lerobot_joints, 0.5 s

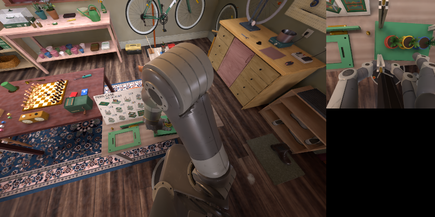R joints -65 28 -6 137 -31 11 150, 290 317 160, 17 4 -98, 40 -91 4, 12, tips 0 -19 174, 30 94 176, 0 16 176, -30 106 172. Torso joints 892. Base. Head 16 58. Camera 6 175 946, 50 15 -85, 28 -96 0
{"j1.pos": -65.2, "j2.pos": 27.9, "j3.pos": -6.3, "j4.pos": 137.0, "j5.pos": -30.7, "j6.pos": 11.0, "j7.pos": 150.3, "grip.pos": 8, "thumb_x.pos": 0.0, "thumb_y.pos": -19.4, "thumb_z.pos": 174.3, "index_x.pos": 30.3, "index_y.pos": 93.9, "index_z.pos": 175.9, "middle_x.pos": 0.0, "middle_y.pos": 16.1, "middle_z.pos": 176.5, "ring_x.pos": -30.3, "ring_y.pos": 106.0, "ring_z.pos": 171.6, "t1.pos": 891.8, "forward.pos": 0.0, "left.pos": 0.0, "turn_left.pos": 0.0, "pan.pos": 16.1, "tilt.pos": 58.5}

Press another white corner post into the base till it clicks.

{"j1.pos": -66.9, "j2.pos": 31.2, "j3.pos": -8.1, "j4.pos": 136.3, "j5.pos": -30.0, "j6.pos": 7.9, "j7.pos": 151.9, "grip.pos": 0, "thumb_x.pos": 0.0, "thumb_y.pos": 3.0, "thumb_z.pos": 164.5, "index_x.pos": 30.3, "index_y.pos": 94.0, "index_z.pos": 175.8, "middle_x.pos": 0.0, "middle_y.pos": -17.1, "middle_z.pos": 158.5, "ring_x.pos": -30.3, "ring_y.pos": 108.0, "ring_z.pos": 170.6, "t1.pos": 891.3, "forward.pos": 0.0, "left.pos": 0.0, "turn_left.pos": 0.0, "pan.pos": 16.0, "tilt.pos": 58.5}
